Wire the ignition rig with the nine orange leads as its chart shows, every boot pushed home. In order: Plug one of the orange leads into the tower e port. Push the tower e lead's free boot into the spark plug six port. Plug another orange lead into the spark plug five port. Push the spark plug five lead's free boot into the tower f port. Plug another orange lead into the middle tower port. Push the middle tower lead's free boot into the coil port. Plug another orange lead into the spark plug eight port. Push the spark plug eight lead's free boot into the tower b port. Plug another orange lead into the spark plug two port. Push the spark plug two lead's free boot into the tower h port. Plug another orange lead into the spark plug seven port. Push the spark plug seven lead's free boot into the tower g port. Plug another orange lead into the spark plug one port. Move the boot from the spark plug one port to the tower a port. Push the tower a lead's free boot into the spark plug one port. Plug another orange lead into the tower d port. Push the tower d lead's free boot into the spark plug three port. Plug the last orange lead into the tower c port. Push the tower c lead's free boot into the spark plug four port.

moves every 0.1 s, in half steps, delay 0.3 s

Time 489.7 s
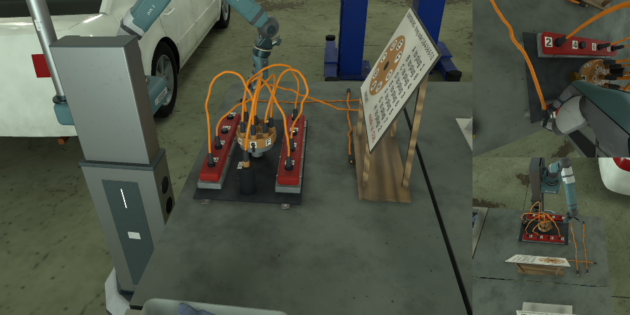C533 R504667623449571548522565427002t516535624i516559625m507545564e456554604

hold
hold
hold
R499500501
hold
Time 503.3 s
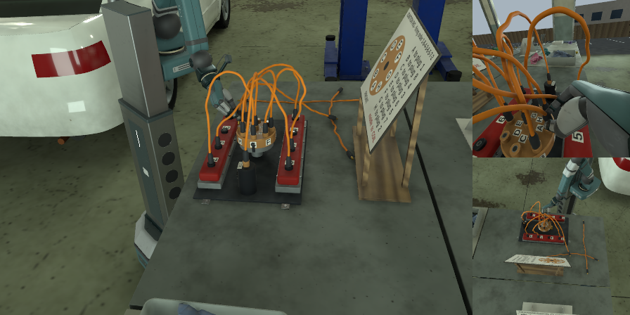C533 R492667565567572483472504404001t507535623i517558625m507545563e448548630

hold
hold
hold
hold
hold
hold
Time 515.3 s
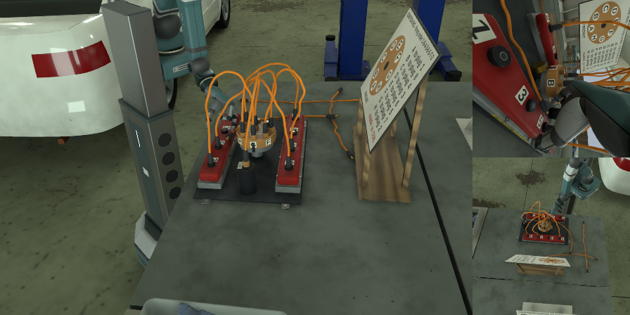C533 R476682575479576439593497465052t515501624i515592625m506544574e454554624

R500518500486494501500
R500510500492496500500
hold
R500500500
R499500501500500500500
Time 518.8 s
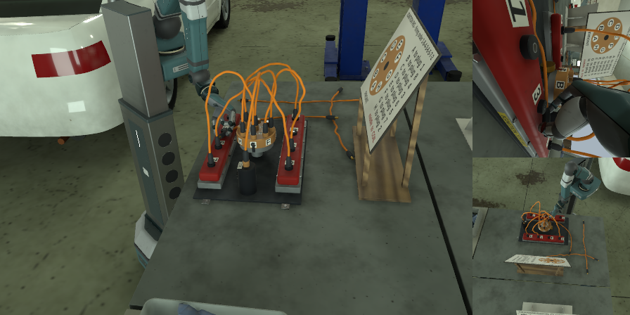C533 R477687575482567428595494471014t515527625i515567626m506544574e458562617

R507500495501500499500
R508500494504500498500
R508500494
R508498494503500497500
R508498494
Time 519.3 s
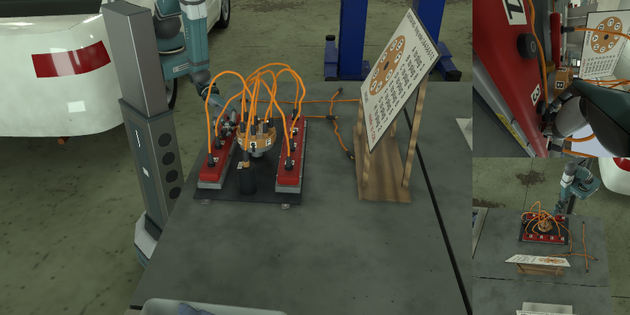C533 R478687574483568429595494471012t515527624i515566626m506544574e458562617

R505500497501500499500
hold
R500500500
hold
hold
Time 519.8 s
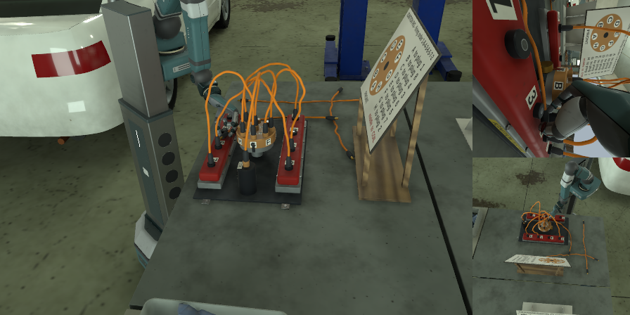C533 R480687573483569430595493470013t515527624i515566626m506544574e459561618

hold
hold
R500498500503502500500
R500498500506502500500
hold
R500500503
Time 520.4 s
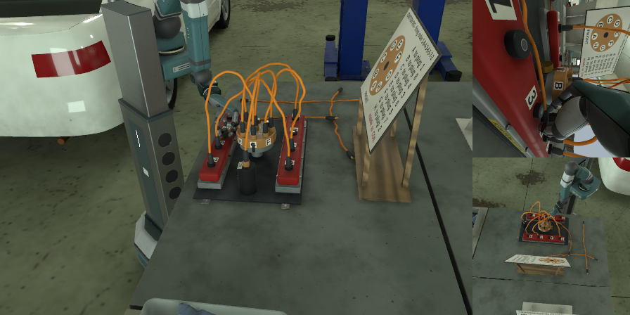C533 R480687573483569430595493470013t515527624i515566626m506544574e458561618

hold
hold
Rt500505500i500494500
hold
Ri500494500
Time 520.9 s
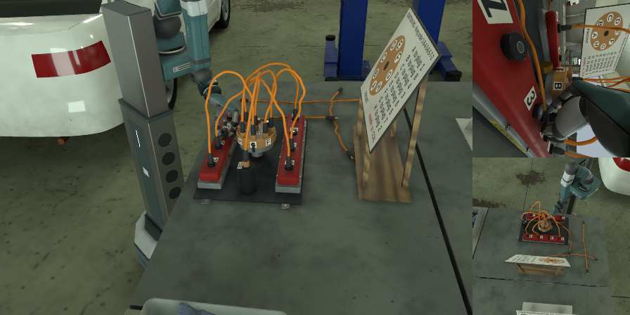C533 R480687573483571432595494469013t515527624i515566626m506544574e458560619

Rt500504500i501493500
Rt500501499i500497499
Rm500500499
Rm500500498
Rt500502499
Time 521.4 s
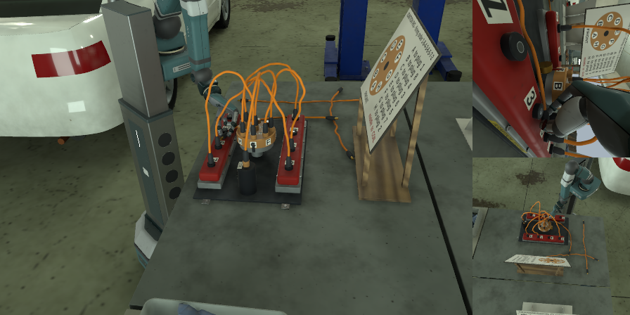C533 R480687573483571432595494469005t515531625i515560626m506544574e458560619

Rm500500498
R500502500
R500504500
R500506500
R500506500
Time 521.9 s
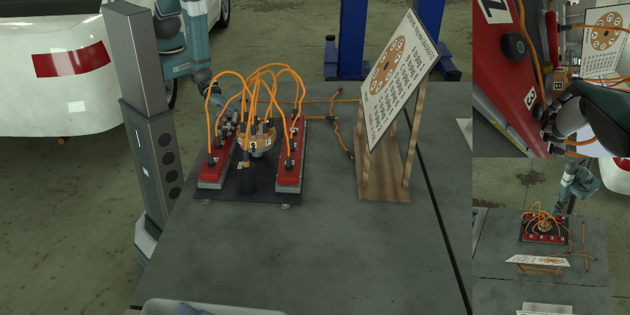C533 R480687573482571432595494469006t515531624i516560625m507544572e458560619

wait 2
Rt501501500
hold
Rt502505500i501495499
Rt503515496i502486495m500500499
R500504500t504526491i504475489m500500497
Rt505532486i506469484
Rm500500497
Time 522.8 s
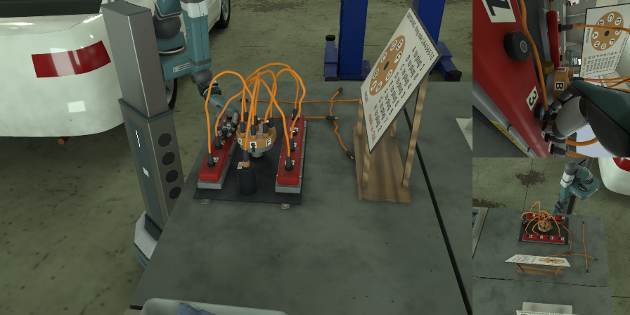C533 R480688573483571432595494469006t514531624i516560625m507544572e458561618

R500508503i504469483m500500497
Ri505469484m500500497
Rt508530486m500500497
hold
Rm500500497
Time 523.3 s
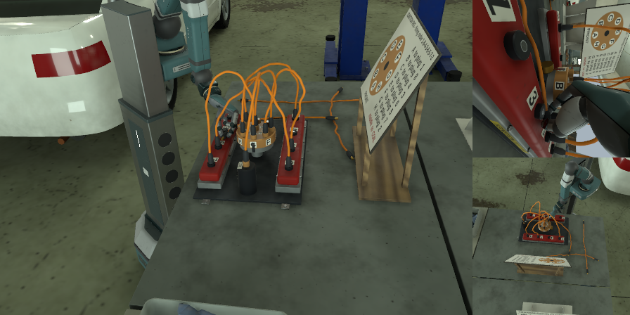C533 R480688573483571432595493469002t513534623i516559625m507544568e458561618

hold
hold
hold
hold
hold
hold
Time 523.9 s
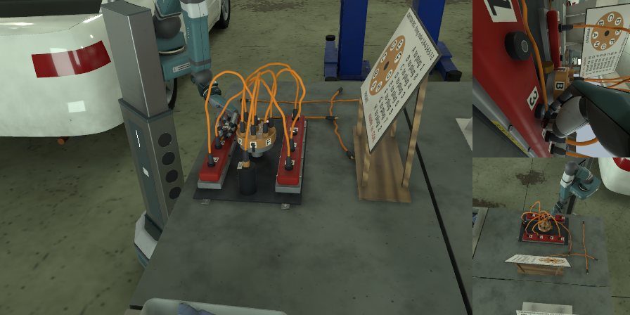C533 R480688573483571432595493469002t513534624i516559625m507544563e459561618

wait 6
Rt509530486m500501500
hold
hold
R500492500506502500500
R497478500513506498500
R496460502524512494500t507528488i506472487
R493446505532520491500t504521492i504479492m500501499
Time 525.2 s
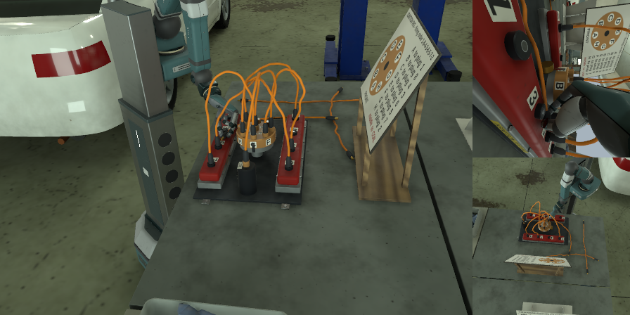C533 R480688573482571432595494469003t514534624i516559625m507545563e458560619

R492442503539530484500t502515495i503485495
R493446502543538479500t501519493i502481492m500500499
R494454500543544476500t501522491i500477489
R495460503538546475500t502521492i503479491
R497466503534548474500t501518494i503483494
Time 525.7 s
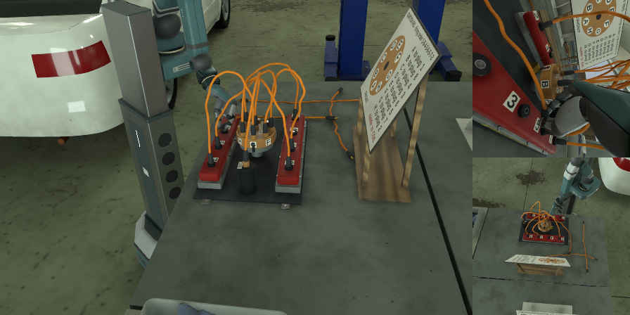C533 R478677574480587456587496451004t518533624i519559626m507546562e448545634

R497470503531550471500t501514496i500486495
R499474501528552472500i496485494
R500476500527552470500t504514495i500485494m500500501
R503480500522554469500t504515495i502486495
R506482500521554468500
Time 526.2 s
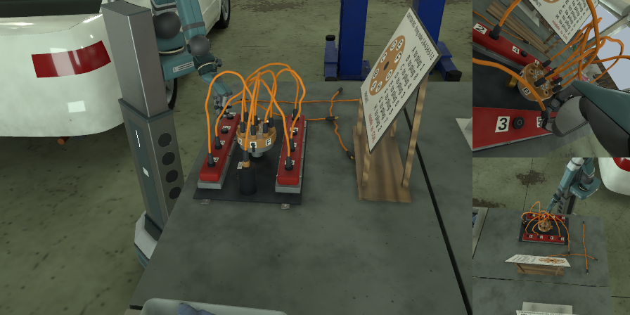C533 R478669576489599490562498421004t516533624i518559626m507545562e442540641

R507484498518554468500
R510486495515552465500
R514490491509552463500
R519494485505550459500
R526502477498544455500
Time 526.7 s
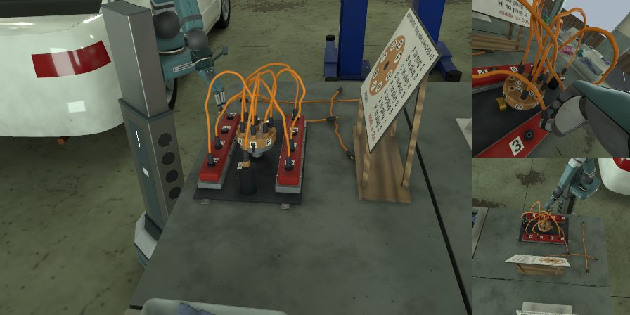C533 R480663577521597509514506401004t518532624i516558625m507545563e440538645

R532508470489538452500t502515495i502487495
R534516466483528456500t502517494i502485494
R529522464480518463500t503520493i503482493
R521526473482510473500t501524491i504477490
R512524484486506482500t502527489i505475488
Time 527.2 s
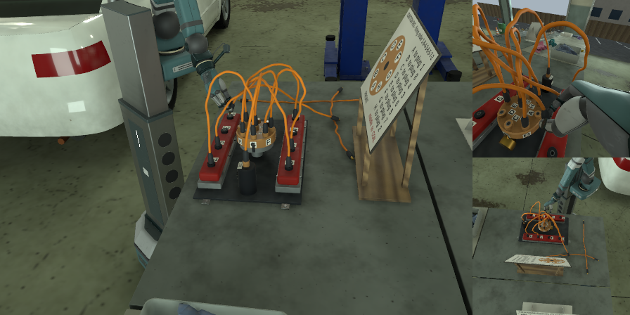C533 R487662572555584495480508402004t517532624i516558625m507545563e442540641

R507514493491502492500t503530487i505472486
Rt505527489i503475488
R500500500t506523491i503478490
Rt506520493i503481492
Rt505515496i501485495m500500499
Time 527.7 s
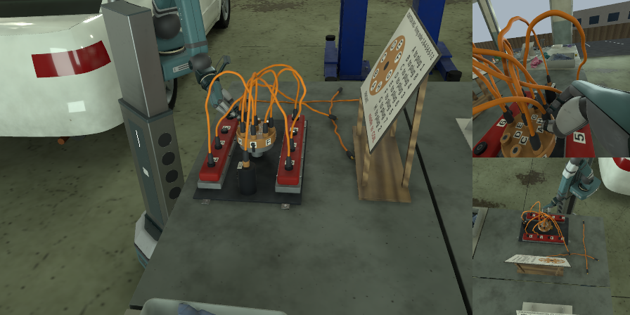C533 R492667565570568479472500404003t511533624i516557625m507545563e450549628

Rt506515496
Rt506518495i503483494
Rt506518495i503485494m500500501
hold
hold
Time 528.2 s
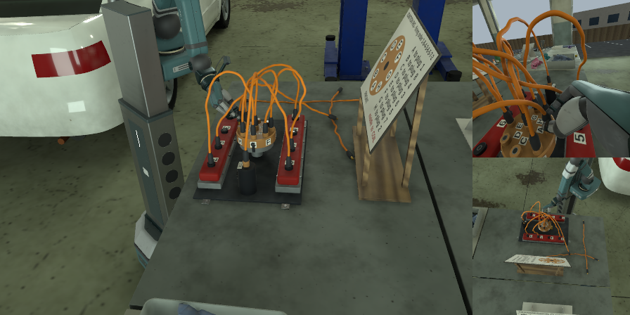C533 R492667565570568479472500404004t510532624i516557625m507545562e449549628

hold
hold
hold
hold
hold
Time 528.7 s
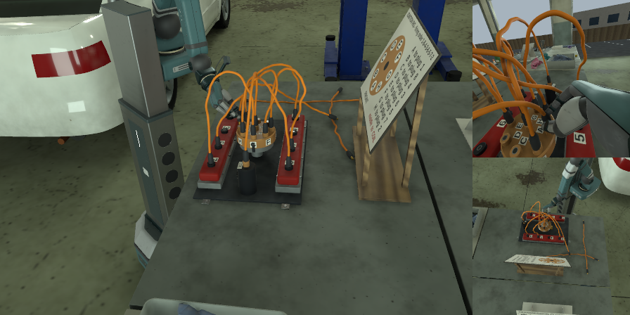C533 R492667565570568479472500404004t510532624i517556625m507545563e449549628

hold
hold
hold
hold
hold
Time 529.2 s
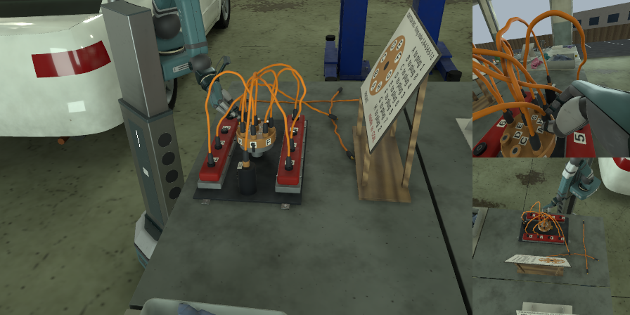C533 R492667565570568479472500404004t510532624i517556625m507545563e449549628

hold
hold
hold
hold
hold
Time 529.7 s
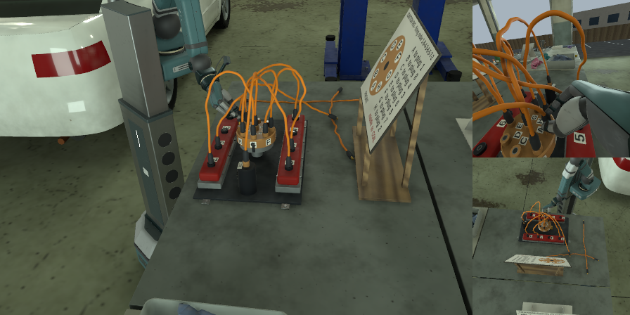C533 R492667565570568479472500404004t510532624i517556625m507545563e449549628

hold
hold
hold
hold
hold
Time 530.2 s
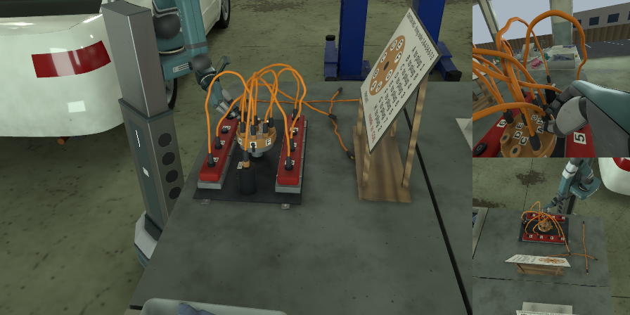C533 R492667565570568479472500404004t510532624i517556625m507545563e449549628

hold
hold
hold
R500500500505504497500
R499500499512508492500
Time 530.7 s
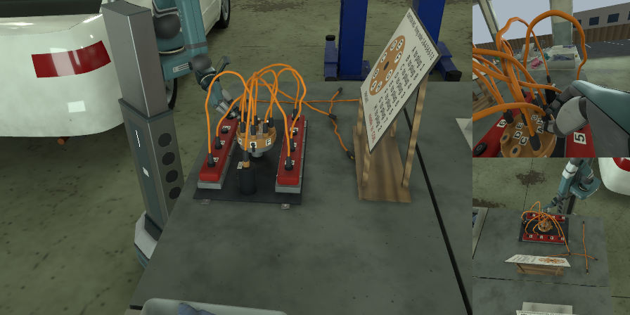C533 R492667565570568479472500404004t510532624i517556625m507545563e449549628

R499500499519512490500
R500500497522514490500
R500502497523516489500
R497502497523518489500t507520494i502483494
R497500497519514490500t506518495i501485495
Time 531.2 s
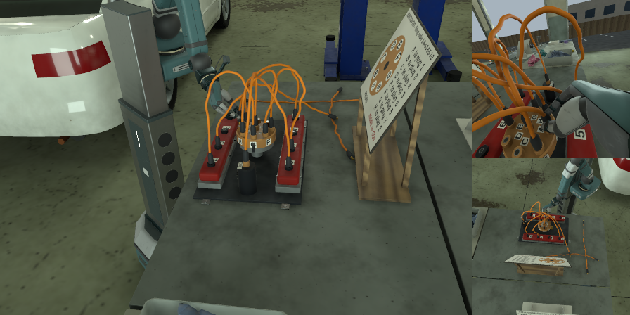C533 R492667565572566481466510407004t510532624i517556625m507545563e449548629

R499498499514510494500t506520494i501483494
R500500500t507518495i501484494
Rt507522493i503481492
Rt508526491i504477490
Rt508529489i505475488
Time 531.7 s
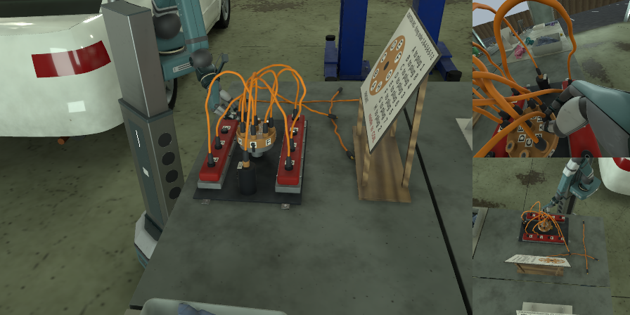C533 R492667565575563482456528415004t509532624i516556626m507545563e448547631

Rt509532487i505472486
Rt509531488i504473486
Rt509523493i503480492m500500499
Rt510518495i502484494
Ri502484494
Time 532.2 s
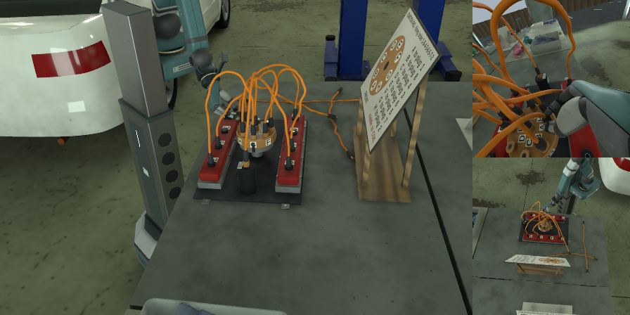C533 R492667565575564482456528415003t507533624i517555626m507545563e448547631

Rt510519495
hold
hold
hold
hold
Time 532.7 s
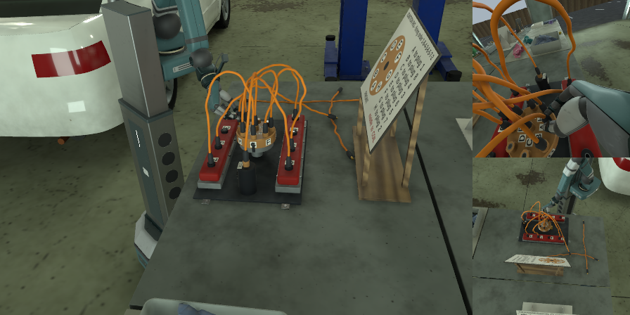C533 R492667565575564482456528415003t508532624i517556626m507545562e448547631

hold
hold
hold
hold
hold
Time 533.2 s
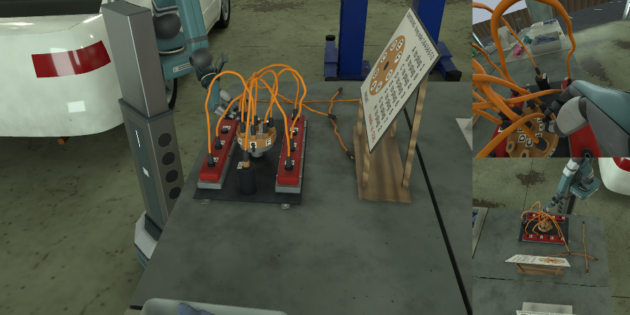C533 R492667565575564482456528415003t508532624i517556626m507545562e448547631

R501502499508504500500t508520494i502483493m500500501
R501502499517508499500
R501502499521510500500t508522493i502481492
R501502499520508502500t508520494i502483493
R501504499513506501500t509524493i504480492
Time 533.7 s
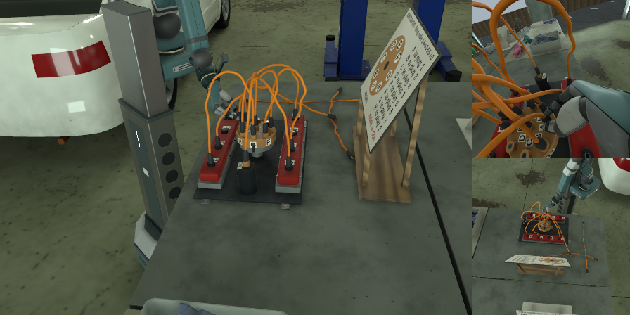C533 R492667565575564483455530416003t508532624i517556626m507545562e448547631

R501504499t509522493i503481492
R501506501t509524493i504480492
R501506501t510527491i505477490
R500506500t510530489i505474488
R500508500t511534486i506471485
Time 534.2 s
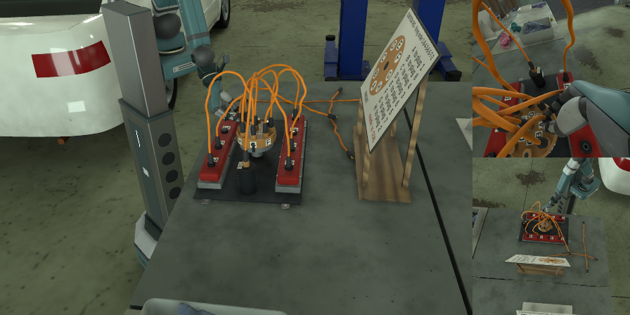C533 R492668565574566487450540423004t507532625i516556626m507545563e447546632

R501510501t511537484i506469483
R501512501t511539483i506468482
hold
R501514499
R501514499
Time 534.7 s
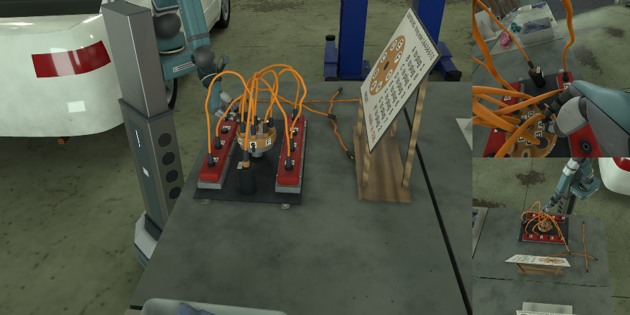C533 R492669565574565486451540423003t507531625i517554625m507545563e448546631

hold
hold
hold
R500510500
R500506500
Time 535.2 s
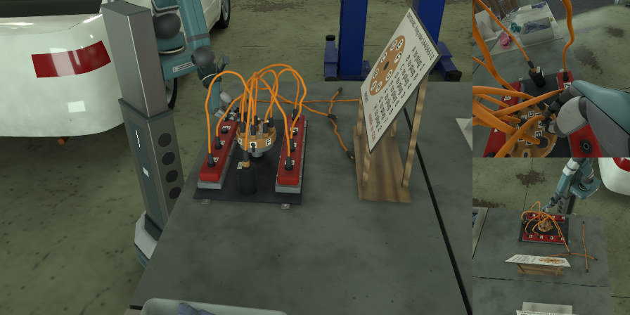C533 R492669565574565486451540423003t507530625i517552625m507545563e448547631

R501502499
R501498499
R500494497
R500492497
Rt516531489i504475487m500500499
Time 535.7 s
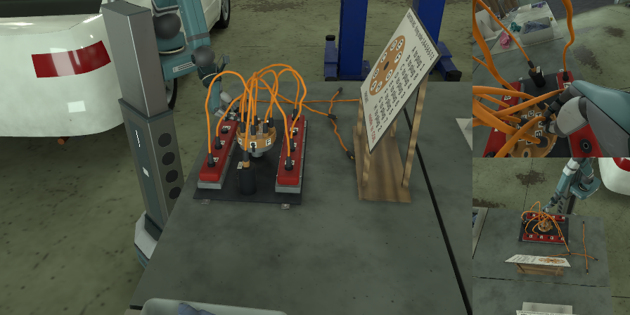C533 R492668565574566487450541423003t505531624i517552625m507545563e447546632

Rt517521495i502483493
Rt519514498i501488495
Rt520513499i501488495
Rt520514498i501486494
Rt521517497i503485493
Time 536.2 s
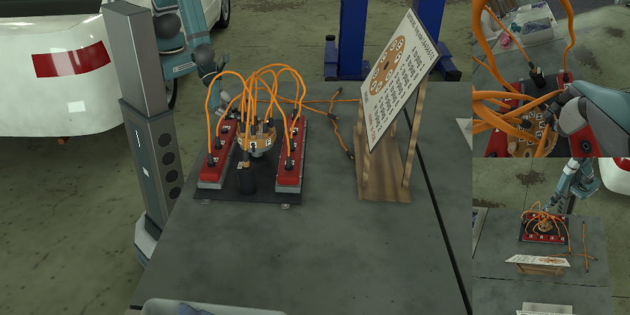C533 R492667565574566487450540423000t496540620i518549624m507545562e447546633

Rt520516497i502486494
Rm500500501
hold
hold
hold
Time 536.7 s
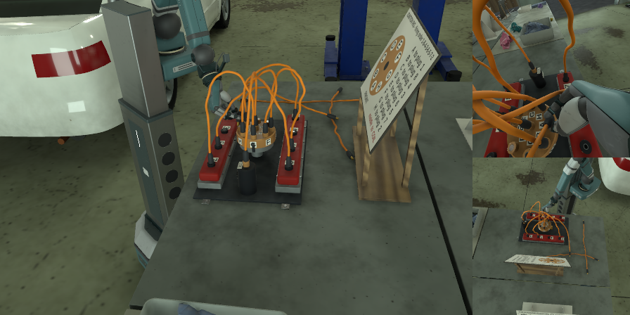C533 R492667564574566487450540423000t496538621i517550625m507545562e447546633

hold
hold
hold
hold
hold
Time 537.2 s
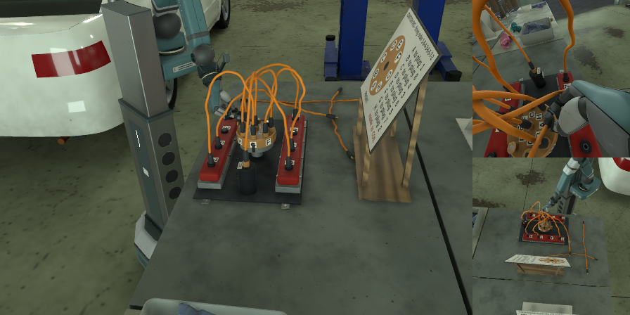C533 R492667564574566487450540423000t496539621i517549625m507545563e447546633

hold
hold
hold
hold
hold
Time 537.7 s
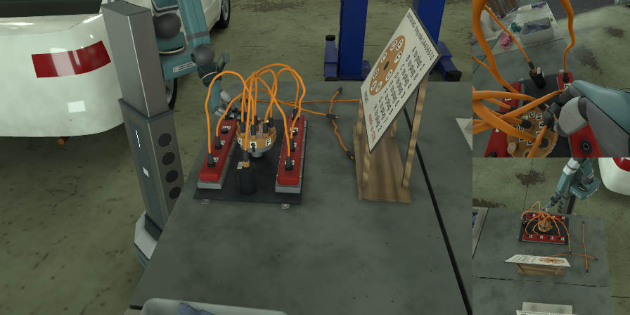C533 R492667565574566487450540423000t496539621i518548624m507545563e447546633

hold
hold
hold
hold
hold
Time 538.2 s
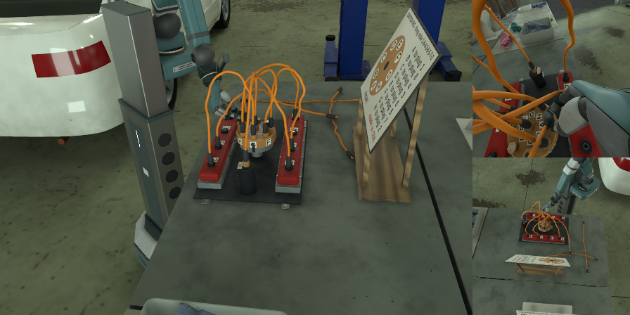C533 R492667565574566487450540423000t496539621i518548624m507545563e447546633

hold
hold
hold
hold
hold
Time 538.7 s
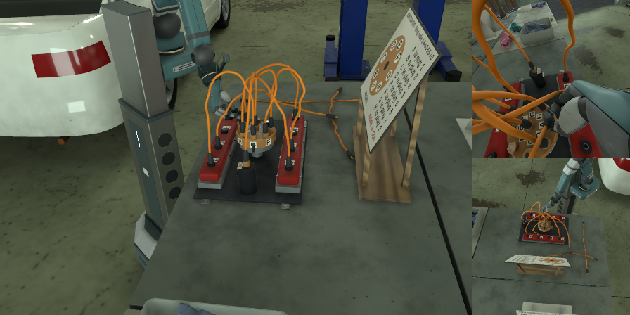C533 R492667565574566487450540423000t496539621i518548624m507545563e447546633

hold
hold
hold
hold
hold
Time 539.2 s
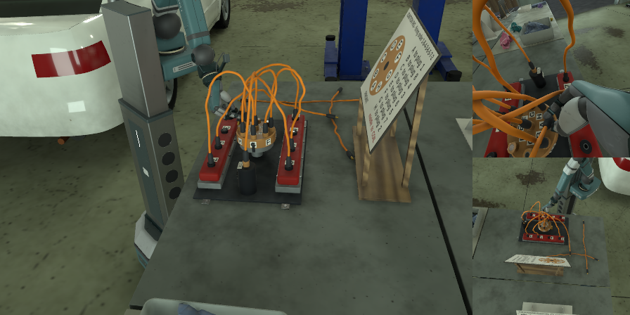C533 R492667565574566487450540423000t496539621i518548624m507545563e447546633

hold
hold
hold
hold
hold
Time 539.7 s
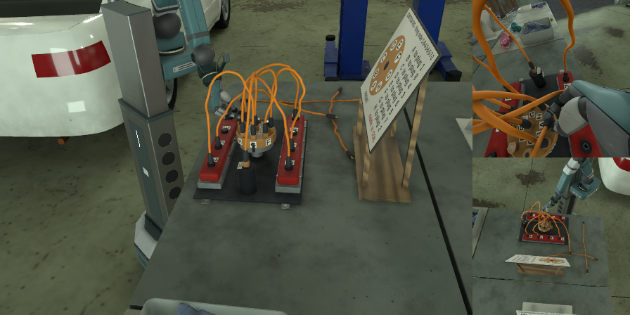C533 R492667565574566487450540423000t496539621i518547624m507545563e447546633

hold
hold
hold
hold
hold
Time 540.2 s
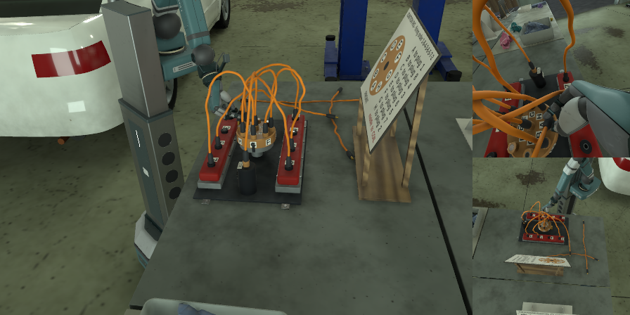C533 R492667565574566487450540423000t496539621i518547624m507545563e447546633

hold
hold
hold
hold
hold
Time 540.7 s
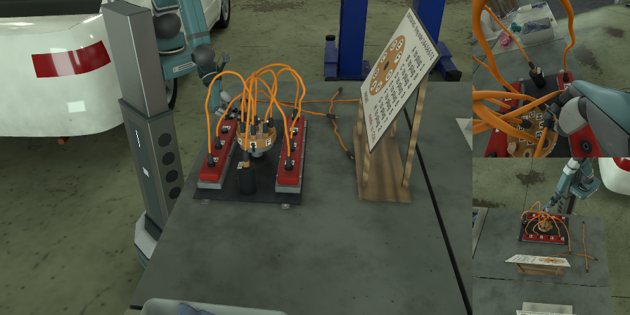C533 R492667565574566487450540423000t495539620i518546624m507545563e447546633

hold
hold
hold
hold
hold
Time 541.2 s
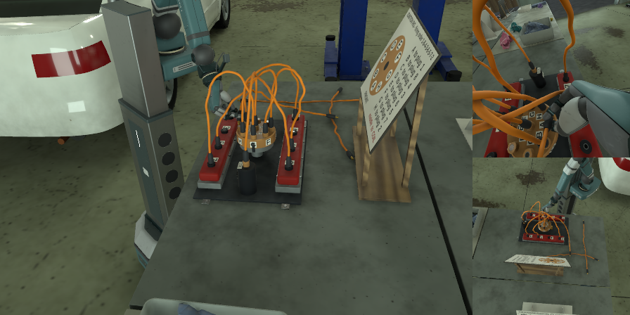C533 R492667565574566487450540423000t495540620i518545623m507545563e447546633

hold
R493496510504500501500
R488494522509502502500
R481490536513504504500
R474490550520506505500
